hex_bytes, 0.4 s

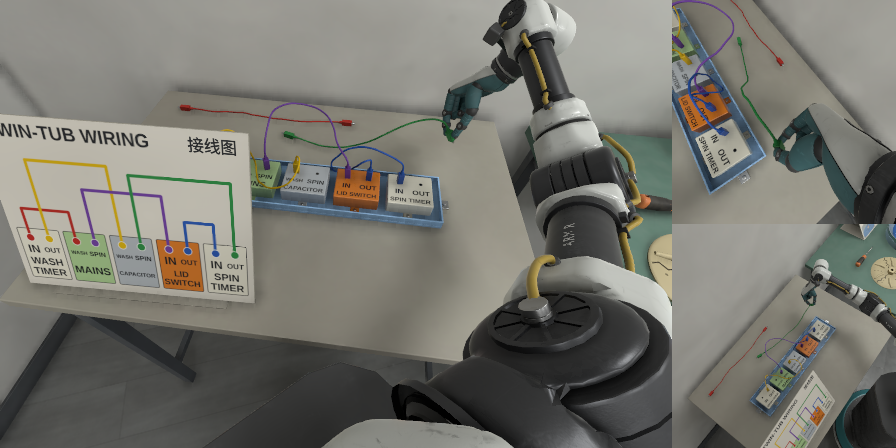R 268 428 587, -20 87 -46, -46 33 83, 1, tips 16 35 124, 16 58 126, 7 45 63, -10 43 56, -22 41 51. Base. Camera 557, 2 80 60, 100 -3 0

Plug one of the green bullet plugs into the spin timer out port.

97572F997777B3E46AFFB800800800800800800800800800800800800800800800800800800
